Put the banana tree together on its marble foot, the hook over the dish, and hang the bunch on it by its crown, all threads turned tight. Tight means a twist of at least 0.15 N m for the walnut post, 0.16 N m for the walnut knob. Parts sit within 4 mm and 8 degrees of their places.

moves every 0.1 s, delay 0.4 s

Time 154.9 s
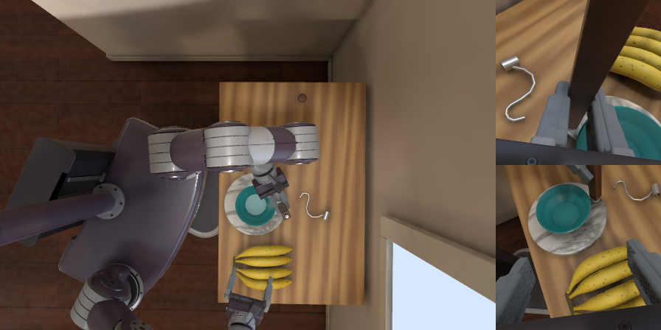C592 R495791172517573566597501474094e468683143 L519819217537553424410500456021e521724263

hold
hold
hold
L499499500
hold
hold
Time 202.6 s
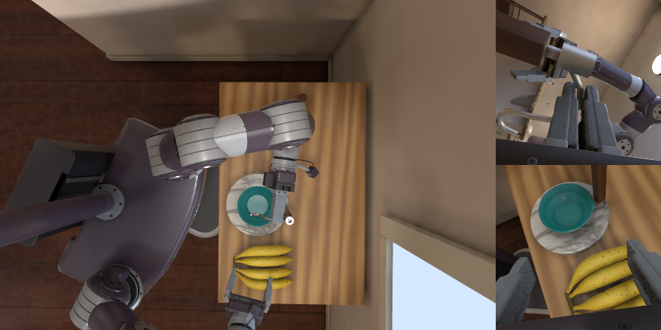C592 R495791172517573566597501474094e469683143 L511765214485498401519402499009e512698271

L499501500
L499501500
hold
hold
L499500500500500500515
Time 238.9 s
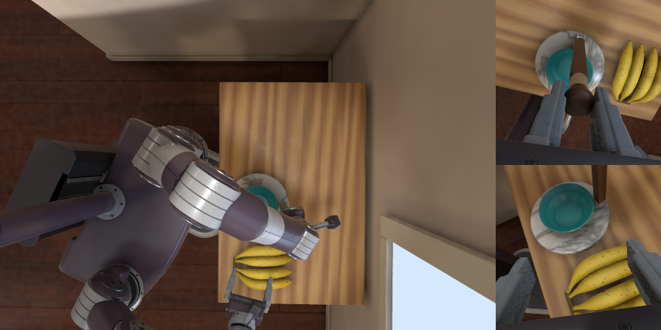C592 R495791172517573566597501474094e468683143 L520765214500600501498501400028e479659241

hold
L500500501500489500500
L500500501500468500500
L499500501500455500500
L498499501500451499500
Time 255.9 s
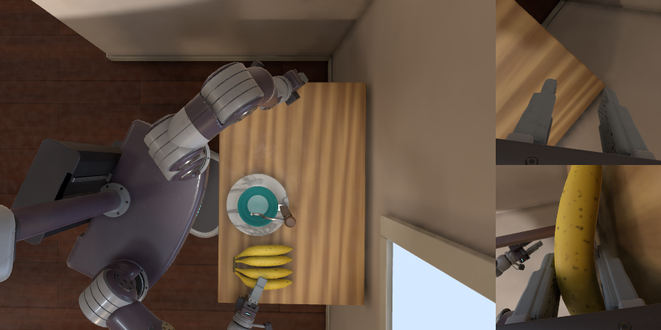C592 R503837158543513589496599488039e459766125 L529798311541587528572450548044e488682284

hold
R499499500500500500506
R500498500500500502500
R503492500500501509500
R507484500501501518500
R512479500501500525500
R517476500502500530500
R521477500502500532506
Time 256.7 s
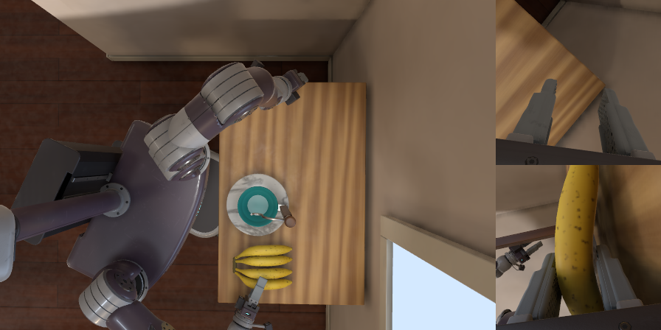C592 R503836158543514589493599488037e459766125 L529798311541587528572450548044e488682284

R523480500502500533500
R525484500502501533500
R525488501502502532500
R525492501502502530500
R522496501501502526510
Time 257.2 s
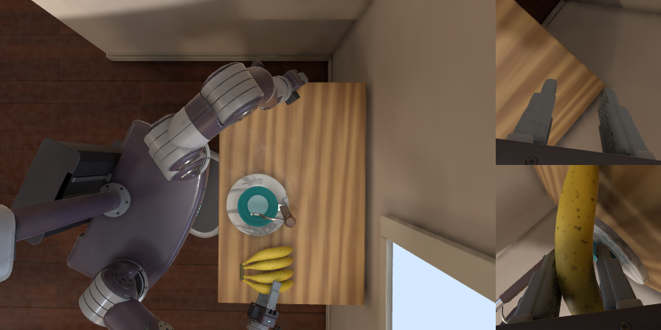C592 R512825157530532590442581490037e468748126 L529798311541587528572450548044e488682284

R512499501500501515506
R503500501500501504500
hold
hold
R497494500499502495500
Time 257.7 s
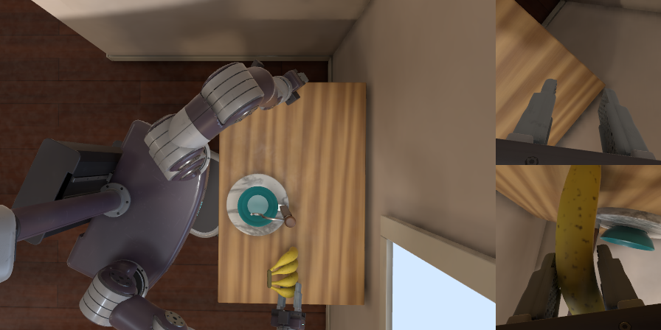C592 R526821157511542590408538494047e476750132 L529798311541587528572450548044e488682284

R494488501498504489500
R490482503496506484500
R486478504495507480496
R483477503495507479500
R482478503494507479496
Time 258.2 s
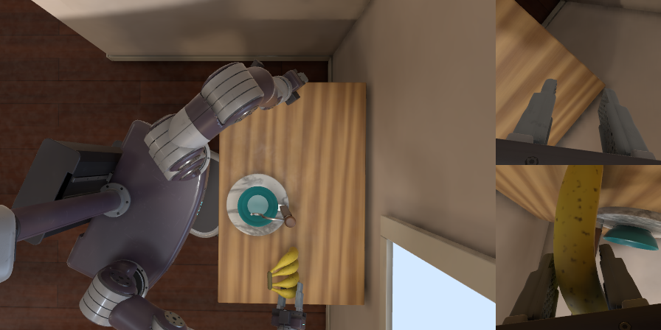C592 R525820157515542589409542496043e476748132 L529798311541587528572450548044e488682284

R481479503494506479500
R480481503495506480496
R483485502497505484500
R488490501498503489496
R494494501
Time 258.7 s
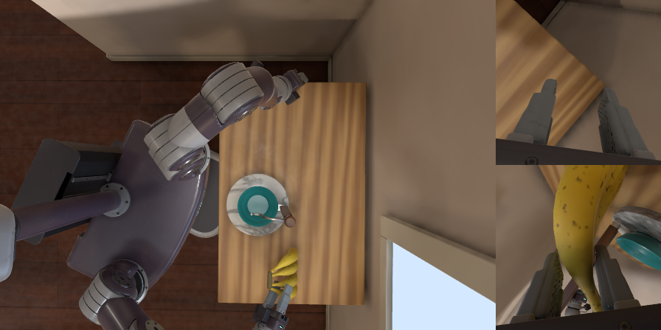C592 R518808160543540581432573501035e469725131 L529798311541587528572450548044e488682284

R497498500500500498500
hold
hold
R497499501500502502495
R495499501500505503500
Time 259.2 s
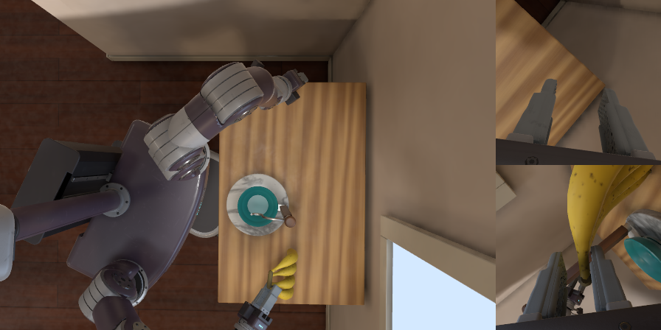C592 R511803161557533575449586500027e462718131 L529798311541587528572450548044e488682284

R494499500500506503500
R494500500500506503500
hold
hold
hold
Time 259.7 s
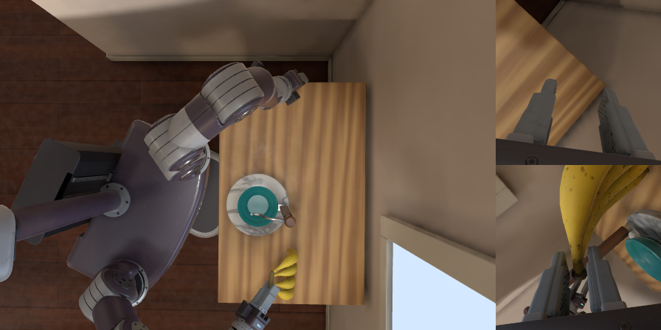C592 R510803161559535573447585503022e462717131 L529798311541587528572450548044e488682284

R499500500500500500495
hold
R499499500500500500495
hold
R498499500500500500496
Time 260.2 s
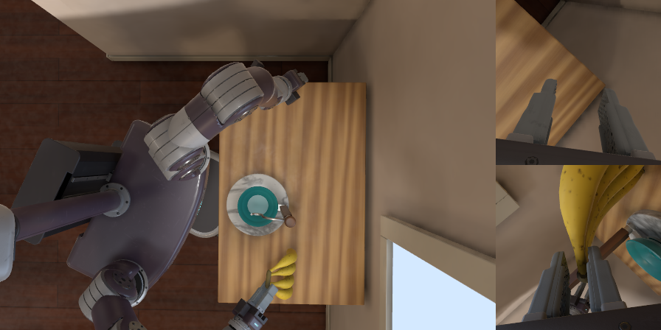C592 R509803161562536570445584505021e461716131 L529798311541587528572450548044e488682284

hold
R499498501
R499498501500500499505
R499498500
hold
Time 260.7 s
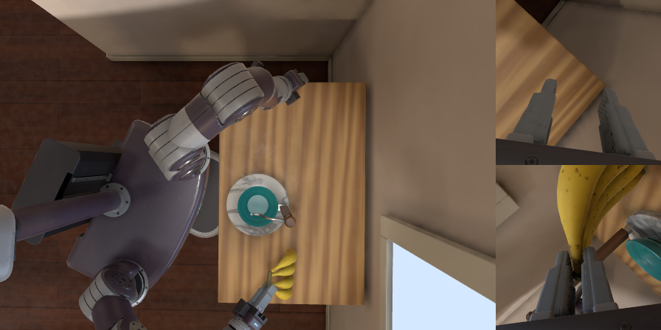C592 R509803161562536570445583506013e461716131 L529798311541587528572450548044e488682284

hold
hold
hold
R499497500
hold
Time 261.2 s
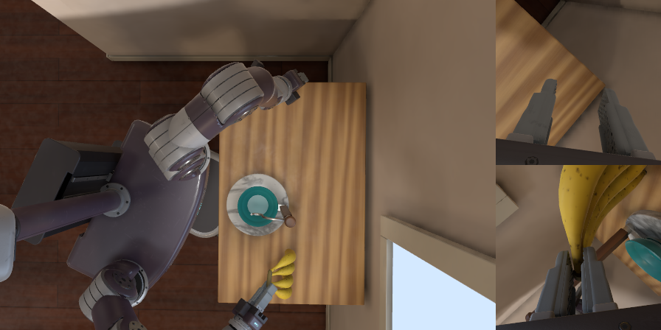C592 R509803161562536570445583505013e461716131 L529798311541587528572450548044e488682284

hold
hold
R498498499501500499510
R498498499501500499509
hold
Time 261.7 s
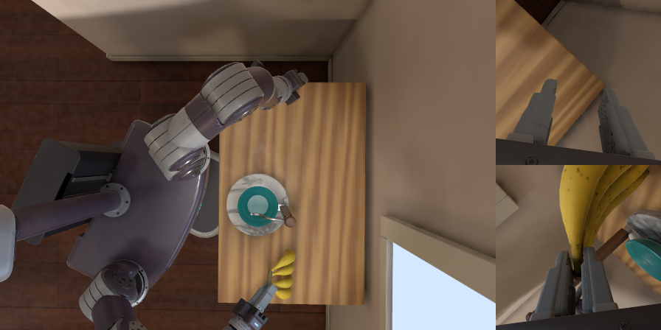C592 R510803161562536570445583505013e461716132 L529798311541587528572450548044e488682284

hold
R500499501
R500499503
R499499504
R499499504
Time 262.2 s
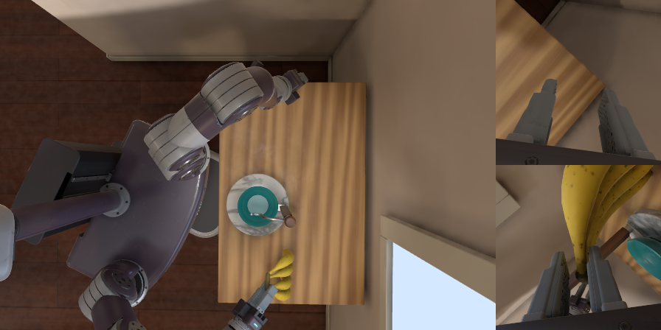C592 R509803161562535570445584506022e460716131 L529798311541587528572450548044e488682284

R499499503
hold
hold
hold
hold
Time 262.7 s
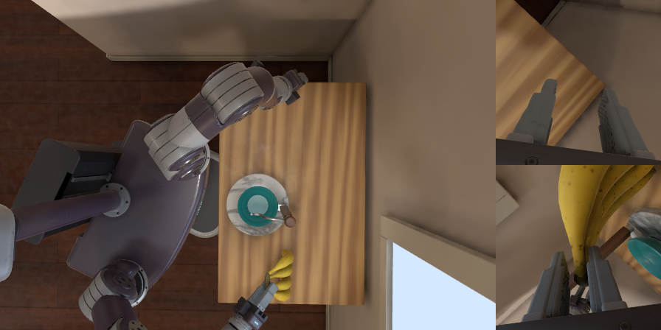C592 R510803163562535570445584506022e461716132 L529798311541587528572450548044e488682284

hold
R499500500
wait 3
R498499497
R498499495
R498499496
hold
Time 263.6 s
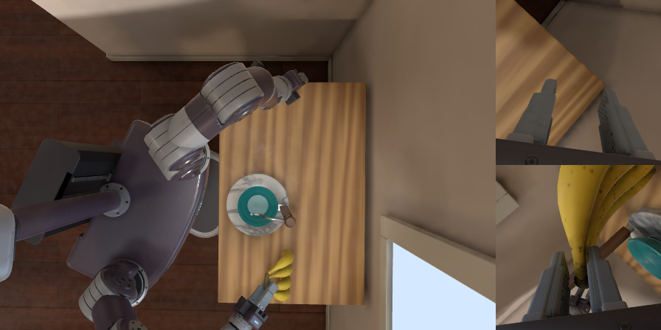C592 R510803163562535570445584506022e461716132 L529798311541587528572450548044e488682284

hold
hold
R499499500500500500495
hold
hold
R499499500500500500495
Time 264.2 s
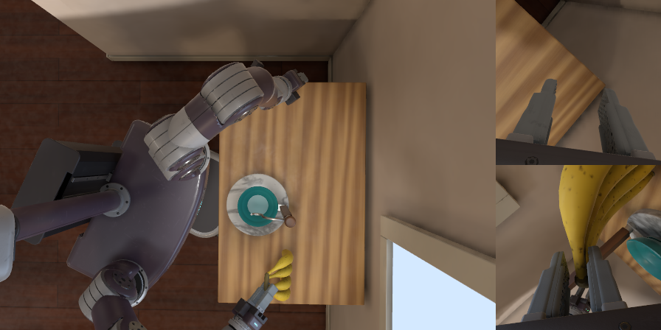C592 R509803161562535570445584506022e461716131 L529798311541587528572450548044e488682284

hold
R499499500
R499498500500500499500
R498498500500500499495
hold
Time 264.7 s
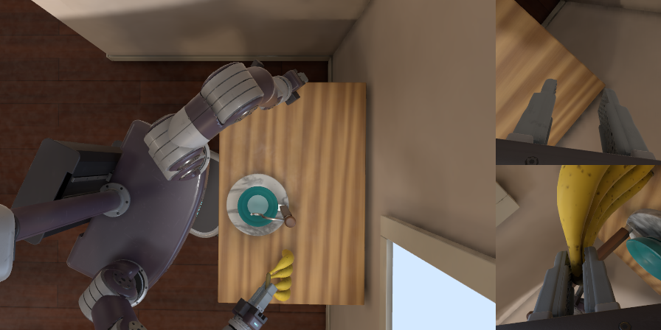C592 R509803161562536570445583506015e461716131 L529798311541587528572450548044e488682284

hold
hold
R499498499500500498496
R500498499500500499500
R506496499501500504500
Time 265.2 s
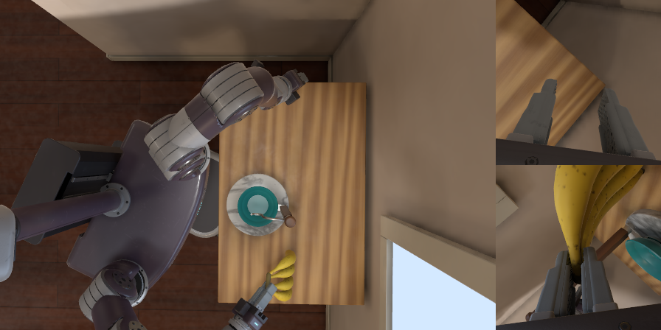C592 R509803162562536570445583506013e461716132 L529798311541587528572450548044e488682284

R514494499502500508500
R523492498502500512500
R529492497502500517500
R530490496503501518500
R530488496503501517500
R523483495502500515500
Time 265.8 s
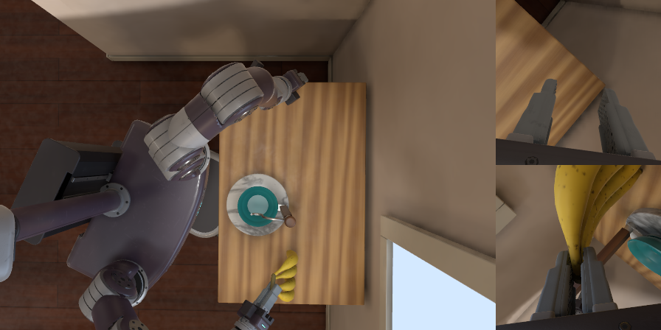C592 R514802161557542571436576507013e462714133 L529798311541587528572450548044e488682284

R513480495502501513500
R490479493501501507500
R469480493501500503500
R459482502501499503500
R458483513501498502500
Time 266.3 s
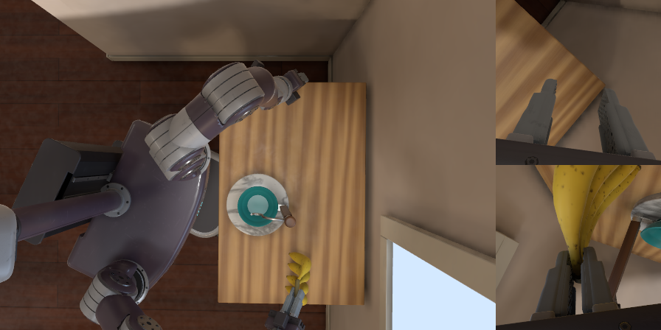C592 R529796158540556573414550509013e470710138 L530798311541587528572450548044e488682284

R461485524501498502500
R465487530501499502500
R468488534502499502500
R470489536
R472490537501499501500
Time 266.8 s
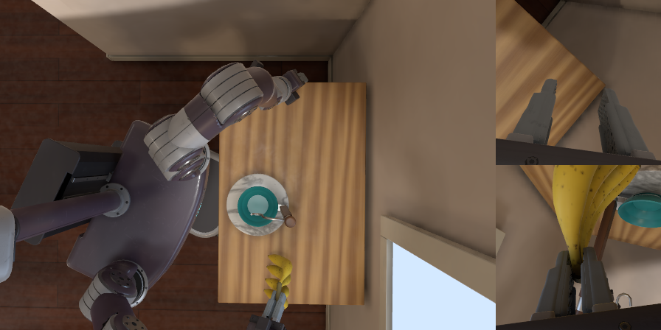C592 R512787161536558573410543510013e462697139 L529798311541587528572450548044e488682284

R473490538501499502500
R473491540
R475492540501498501500
R476492541
R477492541501499501500
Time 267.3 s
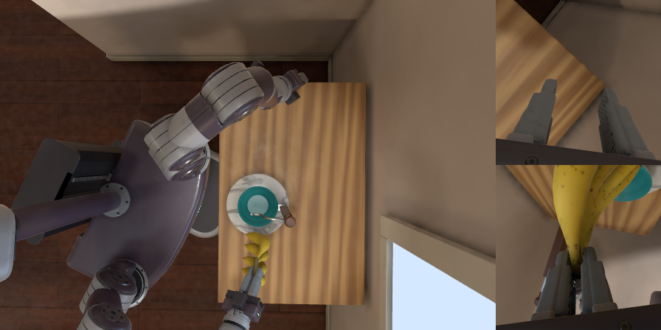C592 R497782181534559573409540510013e454685150 L529798311541587528572450548044e488682284

R478492540
R481493537501499501500
R493494526
R506496514
R514498505
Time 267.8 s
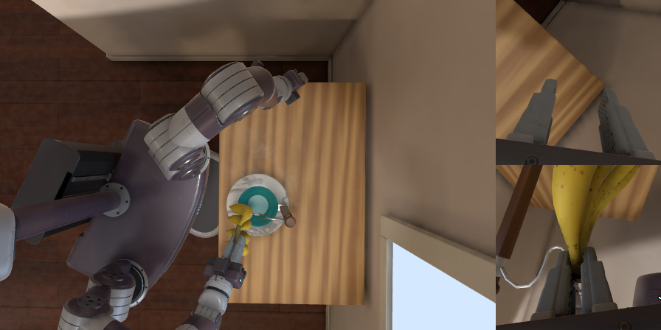C592 R486778204532559574408538509013e447679164 L529798311541587528572450548044e488682284

R515498499
R509498498
hold
hold
hold
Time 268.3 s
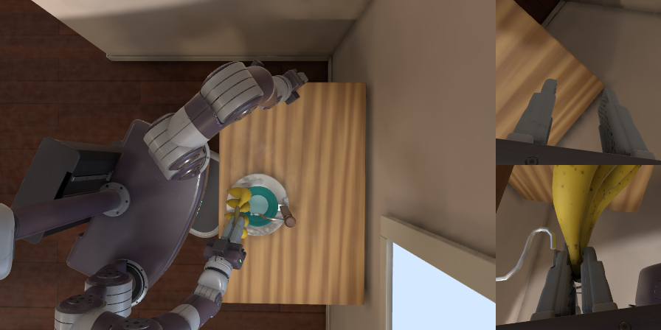C592 R487776214530559575408537508013e446677172 L529798311541587528572450548044e488682284

hold
R501499499
R503499499
R504499499
R504499499
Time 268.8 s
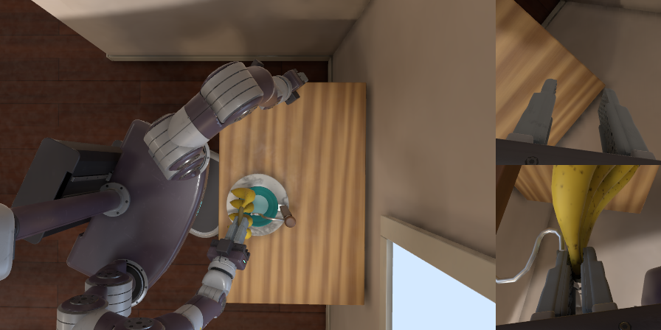C592 R489776214531559574408538508013e447678172 L529798311541587528572450548044e488682284

R503500499
R503499499501499500500
R504499499
R505499498
R504499499
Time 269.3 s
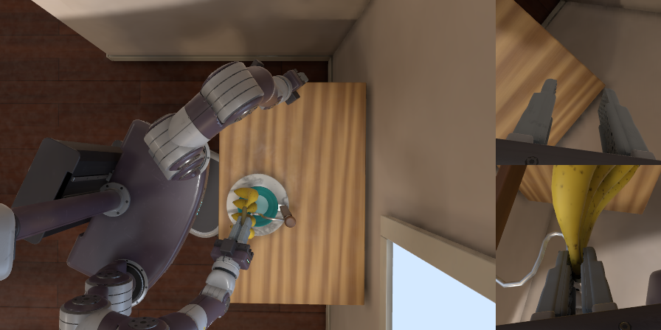C592 R492777214531559574408537508013e448678172 L529798311541587528572450548044e488682284

R504498499
R504498499
R504499499
R504499499
R504498499
